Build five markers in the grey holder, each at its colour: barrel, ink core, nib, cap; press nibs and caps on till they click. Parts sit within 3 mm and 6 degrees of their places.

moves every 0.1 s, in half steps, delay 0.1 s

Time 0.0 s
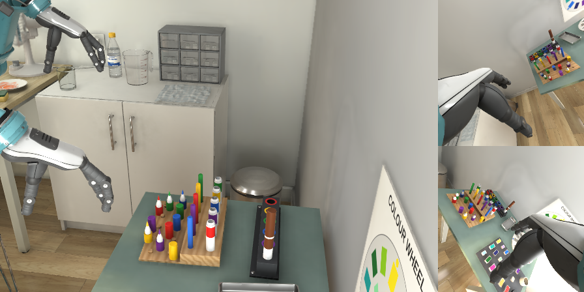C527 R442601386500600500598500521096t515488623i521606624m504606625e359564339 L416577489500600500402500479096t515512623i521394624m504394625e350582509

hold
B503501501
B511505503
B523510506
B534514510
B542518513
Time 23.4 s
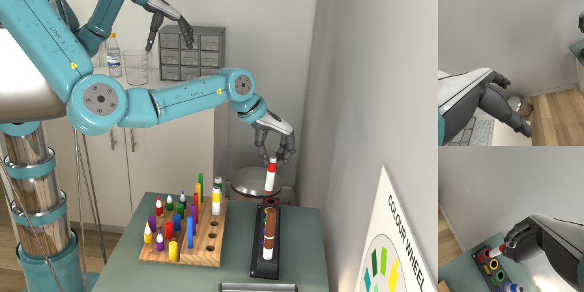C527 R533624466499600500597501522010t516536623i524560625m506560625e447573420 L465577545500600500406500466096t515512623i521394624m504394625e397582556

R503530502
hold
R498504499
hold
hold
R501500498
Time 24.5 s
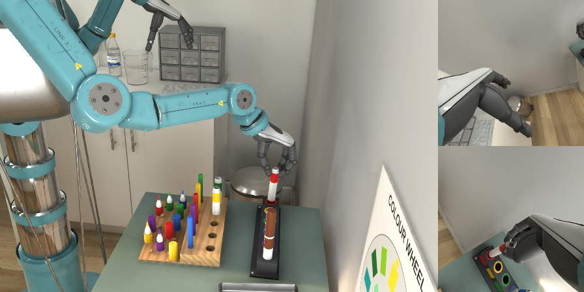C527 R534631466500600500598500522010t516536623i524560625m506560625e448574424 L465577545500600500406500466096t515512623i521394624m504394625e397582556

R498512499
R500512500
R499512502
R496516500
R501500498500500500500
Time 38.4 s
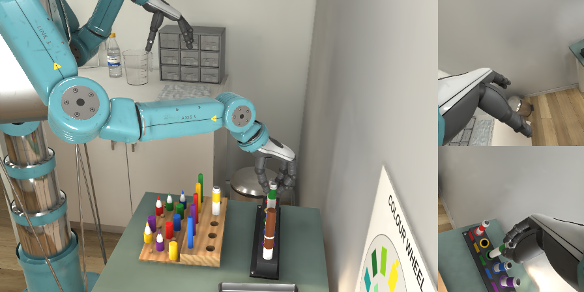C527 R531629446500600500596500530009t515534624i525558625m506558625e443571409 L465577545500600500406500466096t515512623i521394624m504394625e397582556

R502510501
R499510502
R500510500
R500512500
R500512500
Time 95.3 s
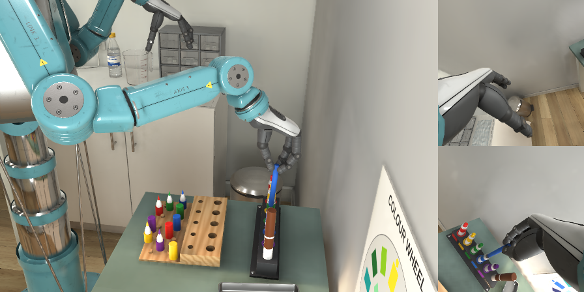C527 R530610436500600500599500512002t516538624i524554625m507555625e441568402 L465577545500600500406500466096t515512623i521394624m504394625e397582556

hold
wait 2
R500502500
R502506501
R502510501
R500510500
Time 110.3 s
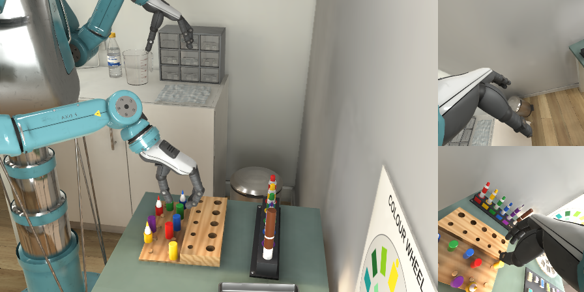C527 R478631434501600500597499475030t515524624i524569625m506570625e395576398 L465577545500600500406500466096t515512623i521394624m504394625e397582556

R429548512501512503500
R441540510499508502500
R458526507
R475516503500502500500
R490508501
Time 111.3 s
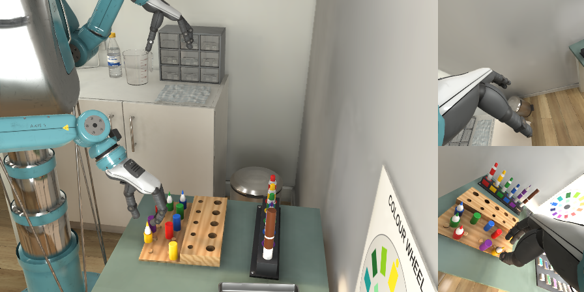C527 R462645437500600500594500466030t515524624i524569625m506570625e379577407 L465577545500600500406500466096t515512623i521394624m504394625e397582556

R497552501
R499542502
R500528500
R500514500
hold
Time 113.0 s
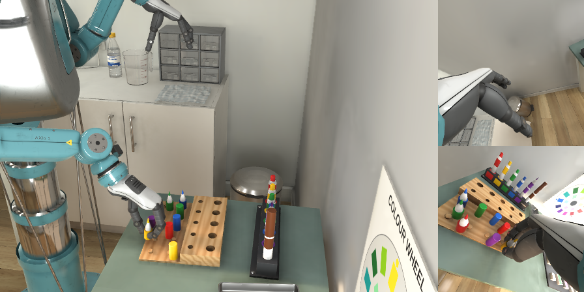C527 R462651437500600500594500466009t515537624i524562625m506560625e379579409 L465577545500600500406500466096t515512623i521394624m504394625e397582556

R571438519500498500500e564516496
R587448524e576524510
R593458525
R594466526
R597470526500498500500
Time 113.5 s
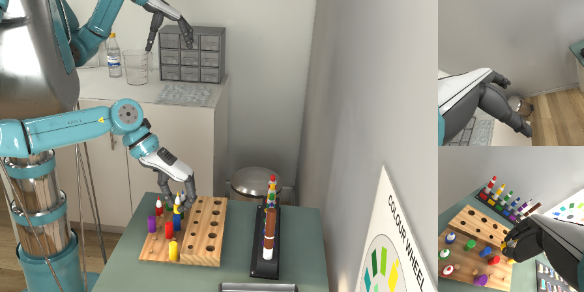C527 R483636443500600500594500467010t515536624i524561625m506560624e400584412 L465577545500600500406500466096t515512623i521394624m504394625e397582556

R599474527
R599474527500498500500
R598474528e594494535
R598474528
R599474527500498500500
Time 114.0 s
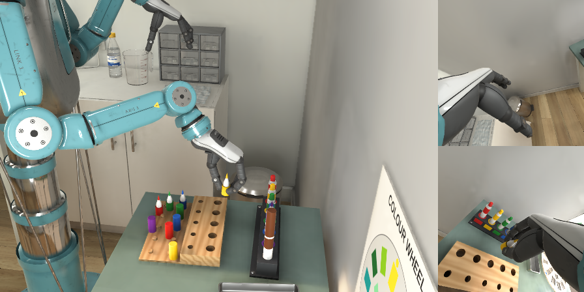C527 R507630449500600500595500469010t515536624i524561625m506560624e420585420 L465577545500600500406500466096t515512623i521394624m504394625e397582556

R593478525t501517494
R582484523
R562494518
R536508511
R514516504
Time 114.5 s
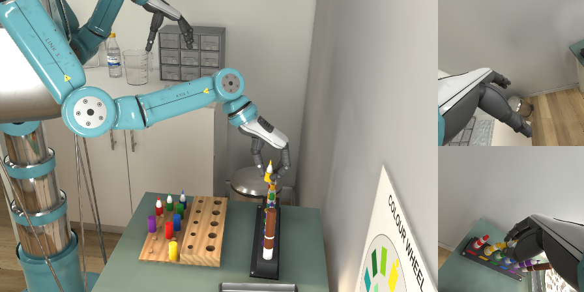C527 R530625456499600500595501469010t515536624i524561625m506560625e441579431 L465577545500600500406500466096t515512623i521394624m504394625e397582556

hold
hold
hold
R498506499499500494500
R494510501499500490500
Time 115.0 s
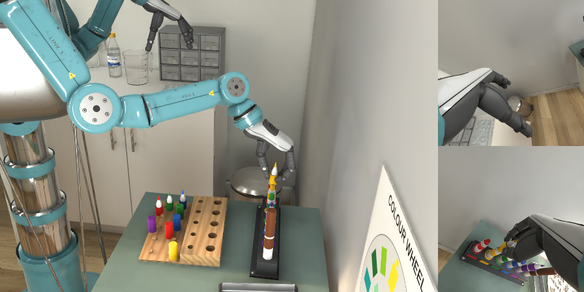C527 R532627456499600500595500469010t515536624i524561625m506560625e442579432 L465577545500600500406500466096t515512623i521394624m504394625e397582556

R495516504
R499518502
R500518500
R500516500
R500514500
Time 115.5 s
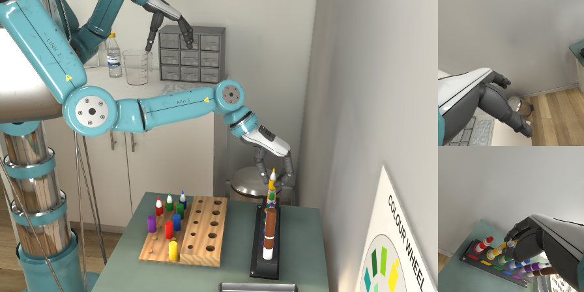C527 R532631456504600499595496469010t515536624i524561625m506560625e440580433 L465577545500600500406500466096t515512623i521394624m504394625e397582556

R500512500
R497516501
R496522500
R494528498500500500500
R494534498
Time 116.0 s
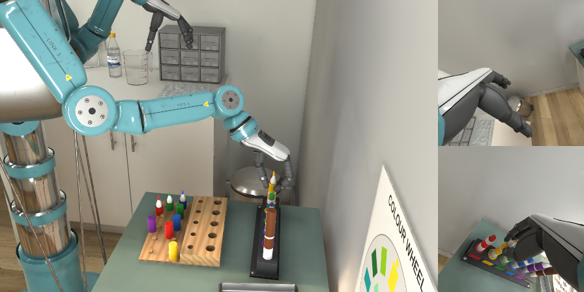C527 R532633457505600500595495469009t514536624i524561625m506560624e440580433 L465576545500600500406500466096t515512623i521394624m504394625e397582556

R494532498t503518493i499491497
hold
hold
hold
hold
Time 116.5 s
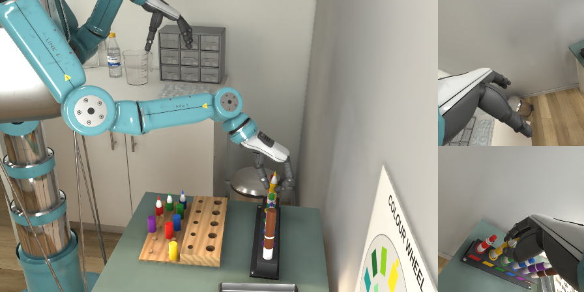C527 R532634457507600500595494469009t514537623i524561625m506560624e440580433 L464577545500600500406500466096t515512623i521394624m504394625e397582556

R494514498t502512496i498494498m500494498
R497498498t500503500i500499500m500498500
R499498497t500499500i500501500m500501500
Rt500499500i500501500
Rt500499500i500502500m500502500
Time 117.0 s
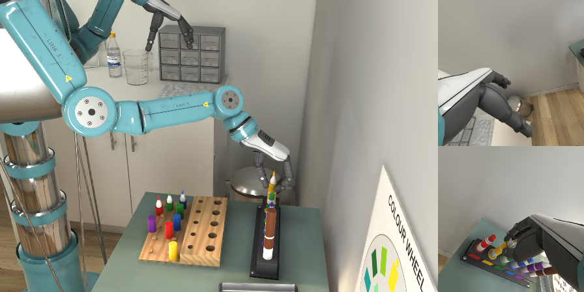C527 R532633456505600500595495469011t514535624i525562625m506561625e439581433 L465577545500600500406500466096t515512623i521394624m504394625e397582556

Rt500498500i500502500m500502500
hold
R500496500m500502500
R499478502t501493500i500504500m500505500
R497456501500502500500t501493500
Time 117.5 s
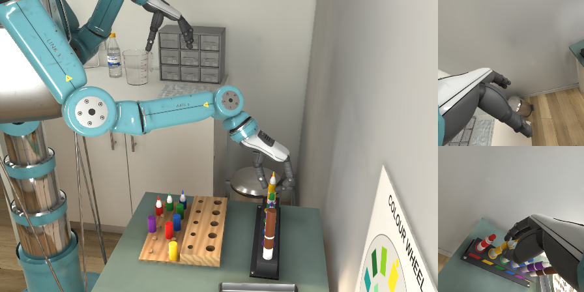C527 R531633456504600500595496469017t514533624i525565625m506564625e439580433 L465577545500600500406500466096t515512623i521394624m504394625e397582556

R490434501499506502500t501493500i499504500e502498489
R480420502499510502500m500502501e500500488
R463428503502510501500
R446448504502510501500t500499501
R429476505501512503500
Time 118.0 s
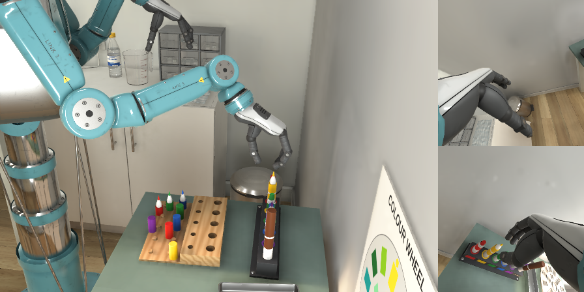C527 R527616457504600500593496464029t515525624i524569625m506569625e438581430 L465577545500600500406500466096t515512623i521394624m504394625e397582556

R413500507499514502500
R408522508499514502500
R408538508501514503500
R409548509500514504500
R412552508501514503500e430512494
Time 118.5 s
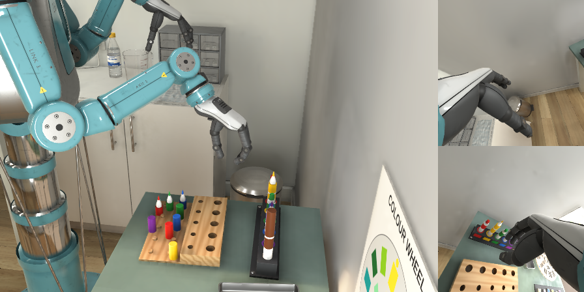C527 R504617459503600500588497453030t515524625i524569625m506569625e422587430 L465577545500600500406500466096t515512623i521394624m504394625e397582556

R413554507501514503500e443504478
R413554507501514503500e445500479
R413554507501514503500e441500489
R415554508501514503500e451498484
R424548509499510502500e460496484
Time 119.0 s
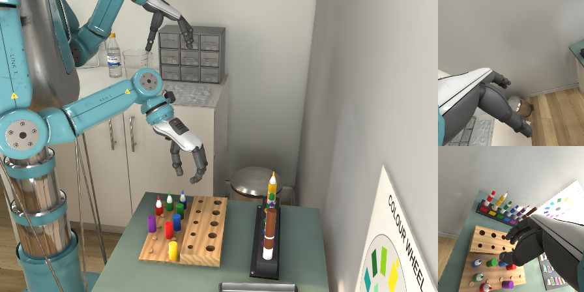C527 R478633461501600500581500441030t515524625i524569625m506569625e402588425 L465577545500600500406500466096t515512623i521394624m504394625e397582556

R435540506499508502500e460496492
R453530503
R470520502
R485510502
R496504500500502500500
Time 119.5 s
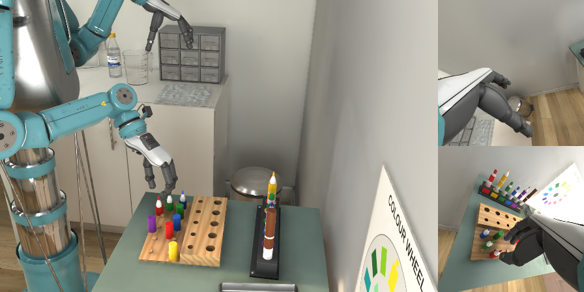C527 R465641462500600500578500437030t515524625i524569625m506569625e395588424 L465577545500600500406500466096t515512623i521394624m504394625e397582556

hold
hold
R502516501
R502534501
R499548502e515500495
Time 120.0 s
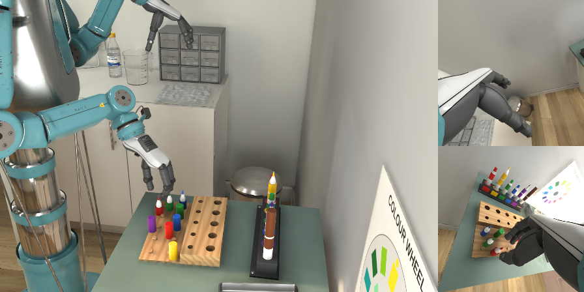C527 R465644462500600500577500436030t515524625i524569625m506569625e395588425 L465577545500600500406500466096t515512623i521394624m504394625e397582556

R499552502e525500487
R501542498
R501528498
hold
hold
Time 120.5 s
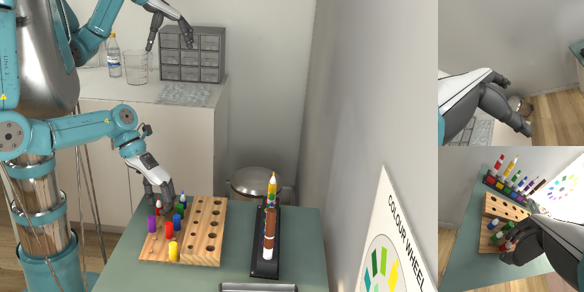C527 R465654462500600500577500436030t515524625i524569625m506569625e399588424 L465577545500600500406500466096t515512623i521394624m504394625e397582556

R500500500
hold
Rt500504500i500499501m500497500
R499500502t500510500i500493501m500491500
Rt500512500i500489501m500488500
Rt500506500i500493500m500494500
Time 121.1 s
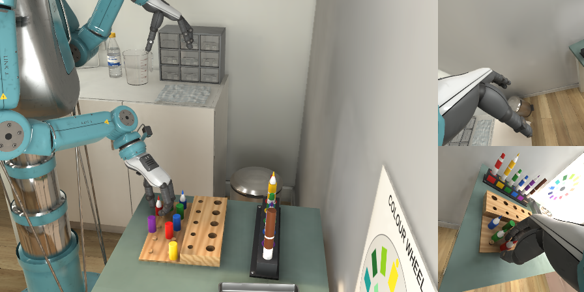C527 R465654463500600500577500436020t515530625i524566626m506564626e399588424 L465577545500600500406500466096t515512623i521394624m504394625e397582556

Rt500503499i500495499m500498499
Rt501508497i499496498m500497498
Rt502516494i499493497m500493496
Rt502521492i498491496m499491496
R500498500i498490497
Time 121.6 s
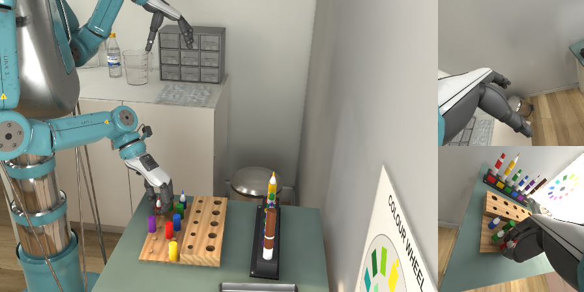C527 R465654463500600500577500436010t515535624i524561625m507560625e399588424 L465577545500600500406500466096t515512623i521394624m504394625e397582556

R502478501500498500500i498489496m499491496
R504456500500494500500
R521434501500490500500
R539422501500488500500e531496481
R562424503500484500500e552498485
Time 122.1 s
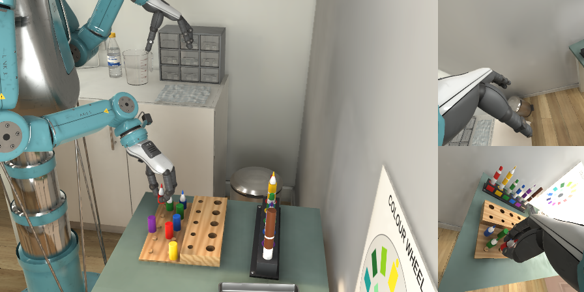C527 R468644463500600500580500440009t514536624i524561625m506559625e399587422 L465577545500600500406500466096t515512623i521394624m504394625e397582556

R581438503500482500500e565498494
R592452504500482500500e572496503
R597464507500480500500e574492506
R600474506500480500500e576488507
R603480506500482500500
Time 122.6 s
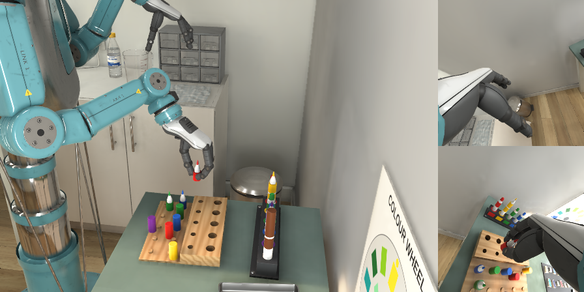C527 R493629464500600500590500457009t514536624i524561625m506559625e420586421 L465577545500600500406500466096t515512623i521394624m504394625e397582556

R606482505500482500500
R604484507500480500500
R603486506503480499500
R600486506503482499500
R591490505501486498500
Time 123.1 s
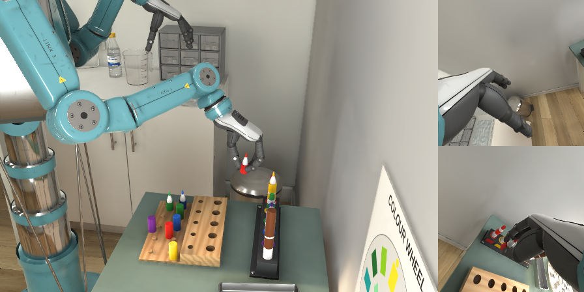C527 R518625466499600500596501471009t514536624i524561625m506559625e436581425 L465577545500600500406500466096t515512623i521394624m504394625e397582556

R579498505501490498500
R550510503500494500500
R522518502t504518493
R506514502499498497500
hold
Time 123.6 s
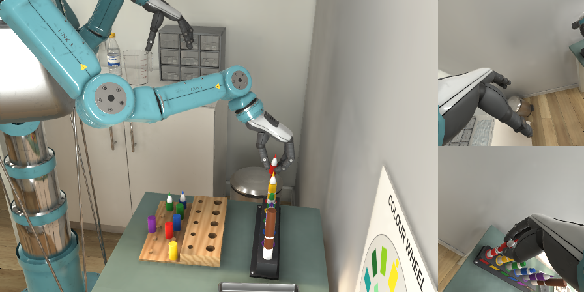C527 R533627466499600500598501478009t515536624i524561625m506559625e448575431 L465577545500600500406500466096t515512623i521394624m504394625e397582556

hold
hold
R498506499500500493500
R496510500500500488500
R496514500
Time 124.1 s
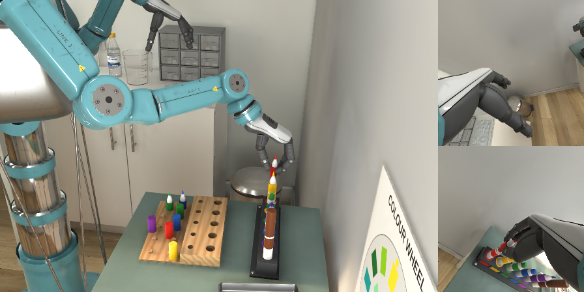C527 R533628466503600500598497479009t515536624i524561625m506559625e447576431 L465577545500600500406500466096t515512623i521394624m504394625e397582556

R498518499499500497500
R500518500
R499516502
R499514502
R500514500
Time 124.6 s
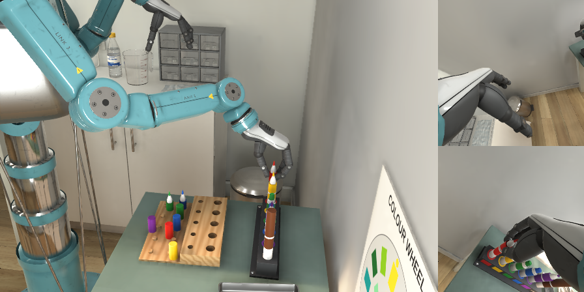C527 R533632466506600500598494479009t515536624i524561625m506559625e445577431 L465577545500600500406500466096t515512623i521394624m504394625e397582556

R498516499e501498498
R496522500e501498498
R494528498
R494534498t503517494i497488496
R494534498t502518494i498489497
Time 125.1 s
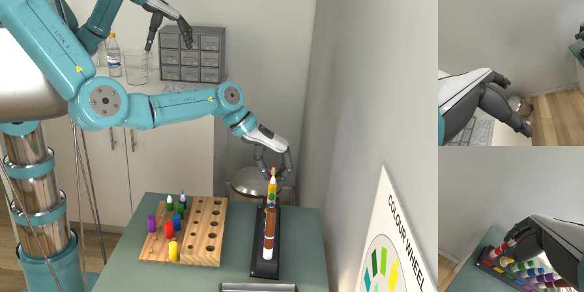C527 R533634466507600500597493479008t515536623i524561625m506559624e445577431 L464576545500600500406500466096t515512623i521394624m504394625e397582556

hold
hold
R496514500t502514496i498492498m500494498
R496500500t501505499i499497499m500498499
R497500501t500499500i499500500m500500499
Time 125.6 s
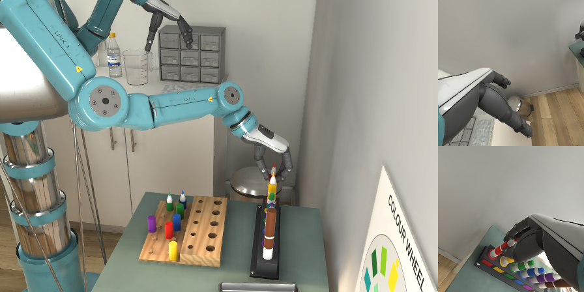C527 R533633466506600500597494479009t515536624i525561626m506559624e445577431 L465577545500600500406500466096t515512623i521394624m504394625e397582556

R498502499t500499500i500501500m500501500
Rt500498500i500502500m500501500
Ri500503500m500502500
R500502500t501498499i500503499m500502499
Rm500502500
